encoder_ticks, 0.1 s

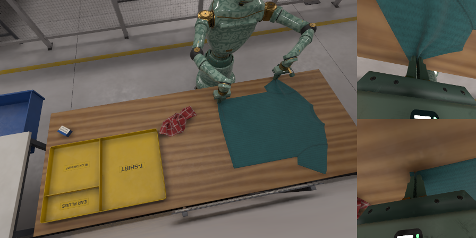R joints 100 27 -86 59 118 -106 65, 670 -232 19, 1 1 -100, -1 100 1, 4. L joints 103 48 -93 100 119 -102 85, 548 244 19, 0 -1 -100, 2 -100 1, 5. Torso joints 190. Base. Camera 1278 -608 1137, -42 5 -91, 17 99 -3
3181,2359,1071,2719,3393,842,2782,4,3217,2593,987,3181,3403,886,3012,5,190,0,0,2048

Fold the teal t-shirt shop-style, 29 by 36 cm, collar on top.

3187,2388,1065,2790,3405,834,2829,0,3227,2612,982,3225,3410,881,3038,7,190,0,0,2048
